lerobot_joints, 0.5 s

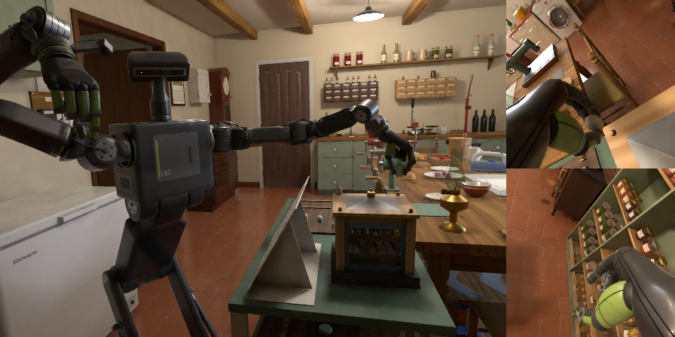R joints 11 117 25 110 112 -79 30, 377 -359 486, 0 0 -100, 100 0 0, 22, tips 15 21 124, 15 72 125, 6 43 74, -10 40 66, -21 39 60. L joints 86 62 -68 70 59 -77 37, 588 516 298, 0 0 -100, -85 -52 0, 15, tips 15 -33 124, 24 -63 125, 7 -62 125, -11 -43 56, -22 -42 51. Torso joints 436. Base. Camera 1029 -584 514, -70 69 -17, 71 71 -4
{"right_j1.pos": 10.6, "right_j2.pos": 117.1, "right_j3.pos": 25.3, "right_j4.pos": 109.7, "right_j5.pos": 111.8, "right_j6.pos": -78.7, "right_j7.pos": 29.5, "right_grip.pos": 23, "right_thumb_x.pos": 14.6, "right_thumb_y.pos": 21.1, "right_thumb_z.pos": 124.2, "right_index_x.pos": 15.2, "right_index_y.pos": 72.0, "right_index_z.pos": 125.1, "right_middle_x.pos": 6.0, "right_middle_y.pos": 43.5, "right_middle_z.pos": 74.4, "right_ring_x.pos": -10.0, "right_ring_y.pos": 40.1, "right_ring_z.pos": 65.9, "right_little_x.pos": -21.3, "right_little_y.pos": 39.3, "right_little_z.pos": 59.5, "left_j1.pos": 86.4, "left_j2.pos": 61.9, "left_j3.pos": -68.0, "left_j4.pos": 70.1, "left_j5.pos": 59.3, "left_j6.pos": -77.4, "left_j7.pos": 37.5, "left_grip.pos": 15, "left_thumb_x.pos": 15.4, "left_thumb_y.pos": -32.6, "left_thumb_z.pos": 124.0, "left_index_x.pos": 24.2, "left_index_y.pos": -62.9, "left_index_z.pos": 125.2, "left_middle_x.pos": 6.7, "left_middle_y.pos": -61.6, "left_middle_z.pos": 124.7, "left_ring_x.pos": -10.6, "left_ring_y.pos": -42.6, "left_ring_z.pos": 55.8, "left_little_x.pos": -22.1, "left_little_y.pos": -41.9, "left_little_z.pos": 51.1, "t1.pos": 435.6, "forward.pos": 0.0, "left.pos": 0.0, "turn_left.pos": 0.0}

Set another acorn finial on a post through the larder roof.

{"right_j1.pos": 10.5, "right_j2.pos": 117.0, "right_j3.pos": 25.2, "right_j4.pos": 109.5, "right_j5.pos": 111.7, "right_j6.pos": -78.7, "right_j7.pos": 29.3, "right_grip.pos": 22, "right_thumb_x.pos": 14.8, "right_thumb_y.pos": 21.0, "right_thumb_z.pos": 124.2, "right_index_x.pos": 15.0, "right_index_y.pos": 72.2, "right_index_z.pos": 125.1, "right_middle_x.pos": 6.0, "right_middle_y.pos": 43.5, "right_middle_z.pos": 74.5, "right_ring_x.pos": -10.1, "right_ring_y.pos": 40.1, "right_ring_z.pos": 65.9, "right_little_x.pos": -21.0, "right_little_y.pos": 39.3, "right_little_z.pos": 59.7, "left_j1.pos": 86.4, "left_j2.pos": 61.7, "left_j3.pos": -68.0, "left_j4.pos": 70.1, "left_j5.pos": 59.2, "left_j6.pos": -77.5, "left_j7.pos": 37.6, "left_grip.pos": 0, "left_thumb_x.pos": 16.3, "left_thumb_y.pos": -41.3, "left_thumb_z.pos": 121.6, "left_index_x.pos": 22.7, "left_index_y.pos": -58.9, "left_index_z.pos": 123.8, "left_middle_x.pos": 6.5, "left_middle_y.pos": -57.3, "left_middle_z.pos": 123.3, "left_ring_x.pos": -10.3, "left_ring_y.pos": -42.5, "left_ring_z.pos": 55.8, "left_little_x.pos": -21.7, "left_little_y.pos": -41.9, "left_little_z.pos": 51.3, "t1.pos": 435.6, "forward.pos": 9.1, "left.pos": -11.0, "turn_left.pos": 0.5}
